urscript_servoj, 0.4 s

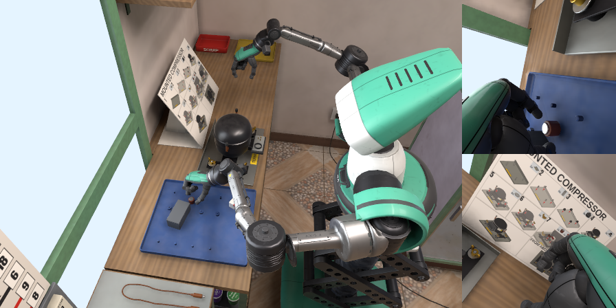R joints 99 93 -66 102 89 -75 9, 486 -477 1039, -1 0 -100, 100 0 -1, 30, tips 15 16 125, 15 78 125, 6 44 74, -10 40 66, -21 39 59. L joints 100 21 -104 93 38 -63 45, 609 -3 836, 33 35 -88, -79 60 -6, 22, tips 15 -20 125, 15 -72 125, 6 -44 74, -10 -40 66, -21 -39 59. Torso joints 191. Base. Camera 374 719 1848, 9 -68 -73, -99 -14 0
servoj([1.7201, 1.6233, -1.1529, 1.7747, 1.5533, -1.3075, 0.1613]) # right
rq_move(174) # right
set_thumb([0.015, 0.016, 0.125]) # right
set_index([0.015, 0.078, 0.125]) # right
set_middle([0.006, 0.044, 0.074]) # right
set_ring([-0.010, 0.040, 0.066]) # right
set_little([-0.021, 0.039, 0.059]) # right
servoj([1.7461, 0.3641, -1.8164, 1.6268, 0.6705, -1.0926, 0.7932]) # left
rq_move(196) # left
set_thumb([0.015, -0.020, 0.125]) # left
set_index([0.015, -0.072, 0.125]) # left
set_middle([0.006, -0.044, 0.074]) # left
set_ring([-0.010, -0.040, 0.066]) # left
set_little([-0.021, -0.039, 0.059]) # left
set_torso([0.191])
set_base([0.000, 0.000, 0.0000])

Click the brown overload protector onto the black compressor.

set_thumb([0.015, 0.015, 0.125]) # right
servoj([1.7296, 0.3595, -1.8225, 1.6174, 0.6499, -1.0844, 0.8030]) # left
rq_move(211) # left
set_thumb([0.015, -0.025, 0.124]) # left
set_index([0.015, -0.066, 0.124]) # left
set_middle([0.005, -0.044, 0.074]) # left
set_ring([-0.011, -0.040, 0.066]) # left
set_little([-0.021, -0.040, 0.059]) # left
set_base([0.000, 0.000, 0.0002])
